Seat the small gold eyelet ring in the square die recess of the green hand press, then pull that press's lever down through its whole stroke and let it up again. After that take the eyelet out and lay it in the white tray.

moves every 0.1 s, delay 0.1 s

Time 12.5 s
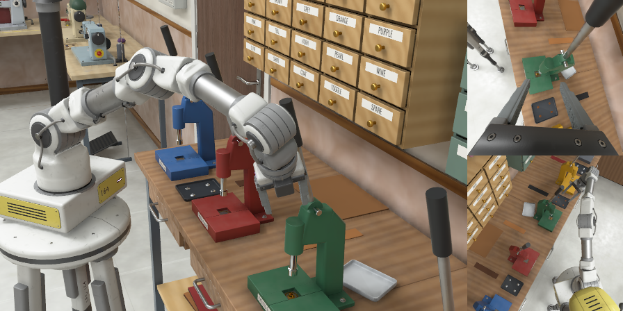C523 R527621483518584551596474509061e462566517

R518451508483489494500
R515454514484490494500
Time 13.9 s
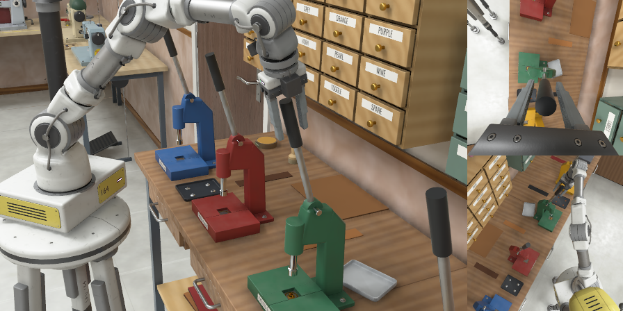C523 R530594504520594527588471537030e454545543

hold
hold
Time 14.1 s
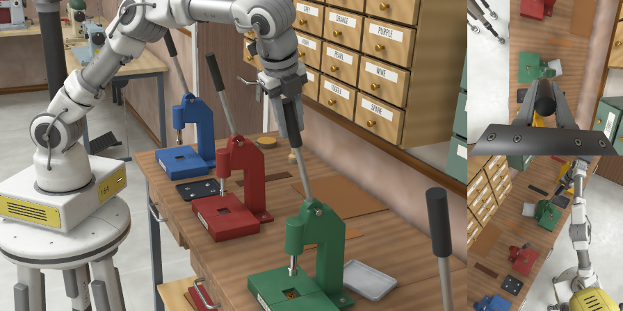C523 R530594504520594527588471537026e454545543

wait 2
R492503496503500494500
R483507492505500488500
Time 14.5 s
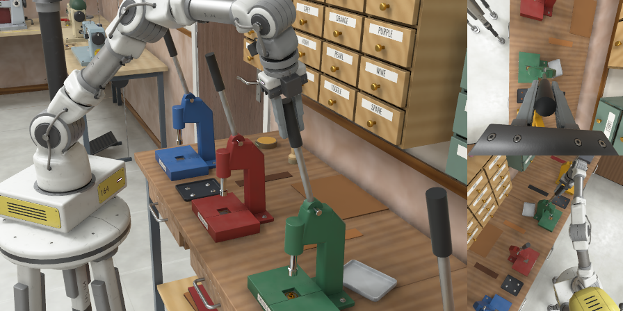C523 R530594504520594527588470537026e454545543

R475512489508500483500
R474514488508500482500
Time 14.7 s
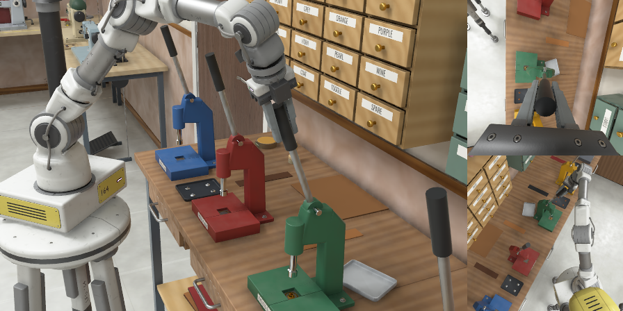C523 R526596502529591531584460536026e449541544

R474517488509500481500
R475519488509500481500
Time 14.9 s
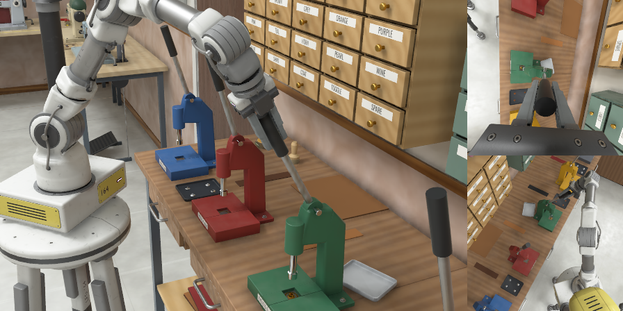C523 R521599500540585535579449534026e443536543

R476521489509500481500
R478523490509500481500
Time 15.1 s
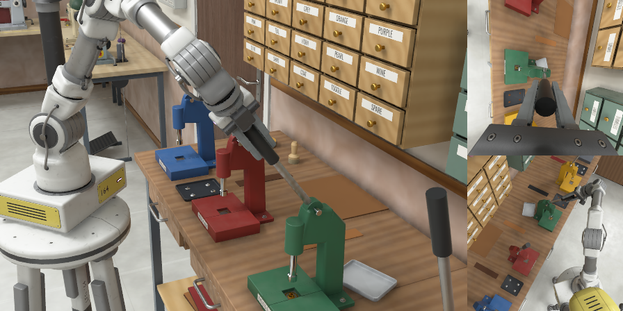C523 R515604497553574541569434530026e436533540

R479525490509500481500
R480527491509500481500
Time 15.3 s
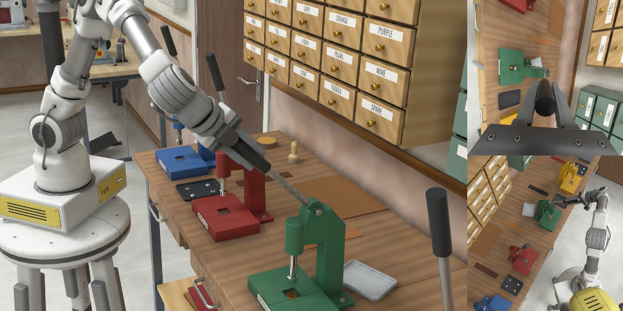C523 R511607496560567544562426527026e435533539

R483528492509500481500e510514473
R484529493509500481500
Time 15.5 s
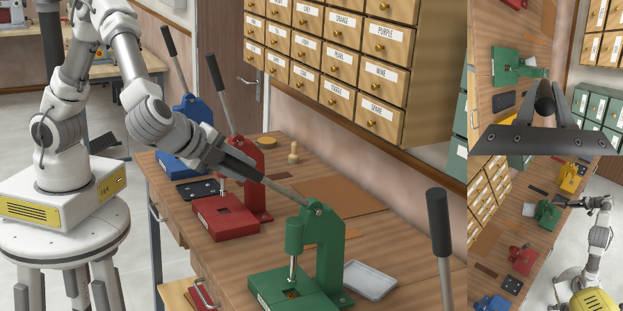C523 R508612494569555547552417522026e434534534

R486531494509500481500
R488532494509499481500
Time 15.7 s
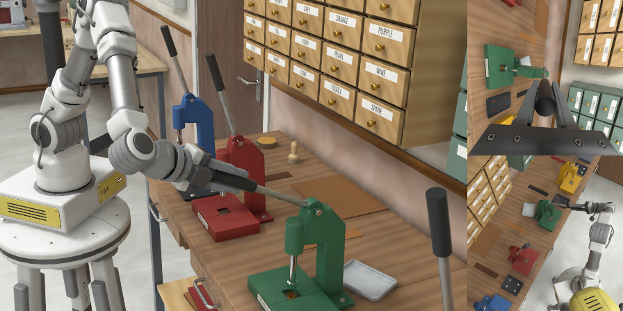C523 R504619493576540550538409516026e438540525

R491532496509499481500
R493532496508500482500
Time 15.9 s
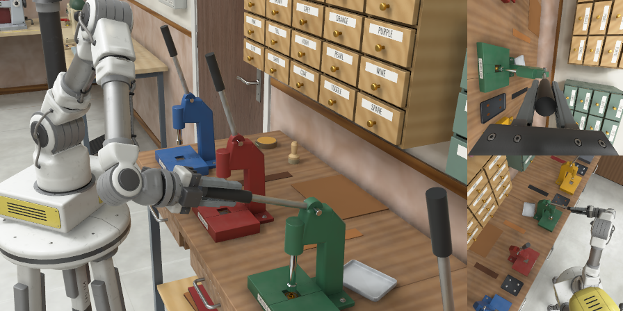C523 R502625492581527553525404511026e441546517

R495526498507500485500
R497521499505500488500
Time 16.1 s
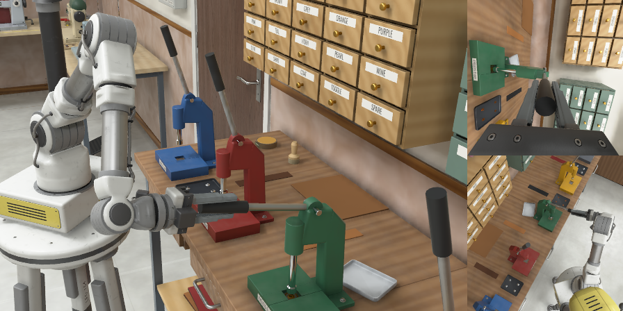C523 R501630492583518553517402507026e442550513

R499516499504499491500e501523476
R499514499504500493500e497519478
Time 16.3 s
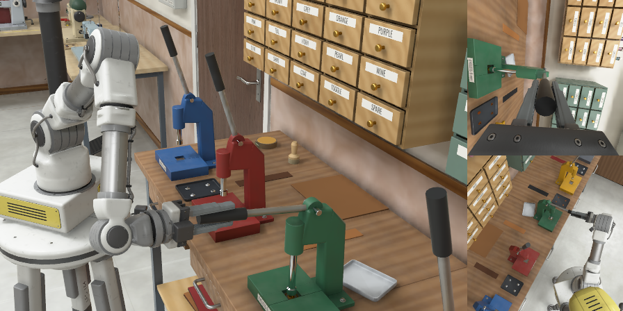C523 R500633491584510554509401505026e444555507

R499509500503500495500e496512485
hold
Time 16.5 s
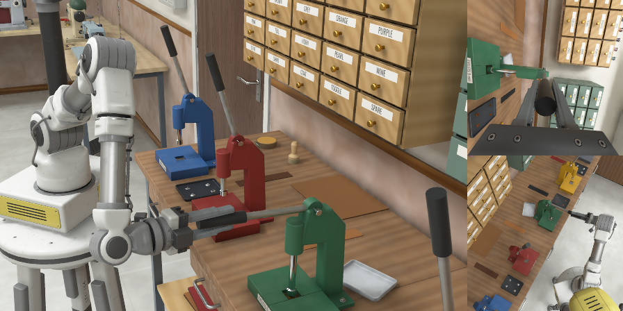C523 R500635491584507554507400503026e443558503

hold
hold
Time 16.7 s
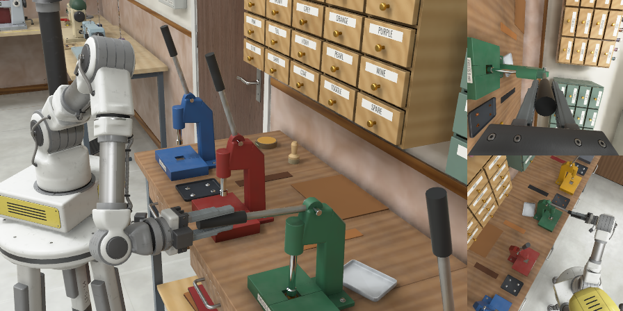C523 R500635491584507554506400503026e442558503

R500501500501500500500
R501495500499500503500
R502486501497499509500
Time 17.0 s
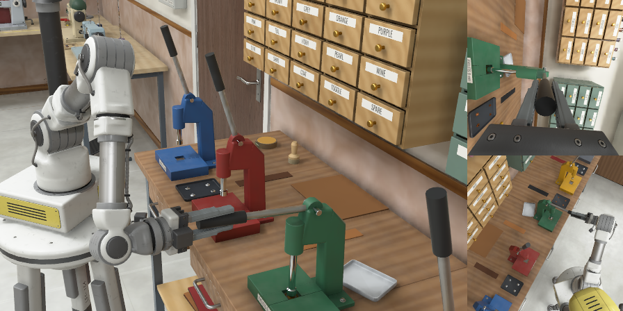C523 R500634491584508554507400504026e442557504

R504476502494499514500
R506472503493499517500
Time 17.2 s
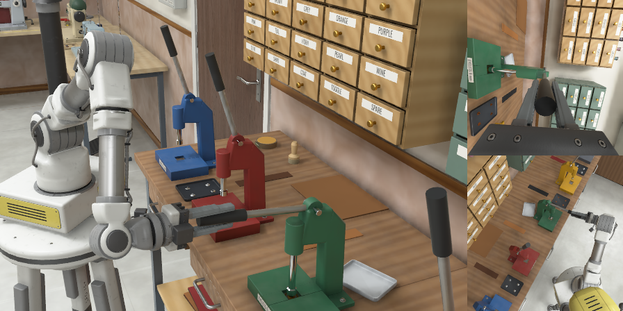C523 R501631491583515553514401506026e440551510

R508470503492500518500
R511470504492500518500
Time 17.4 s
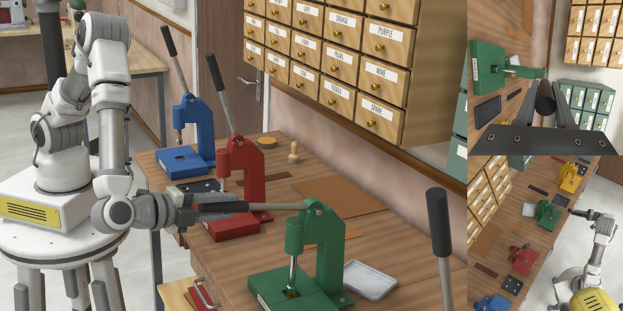C523 R501627492581525553523403510026e439547514

R512471505492500518500
R514472506492500518500
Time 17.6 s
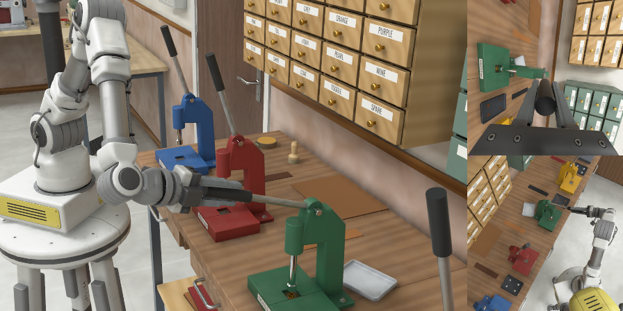C523 R503621493577537551535407515026e436540521

R516473507492500518500
R518474508492500518500
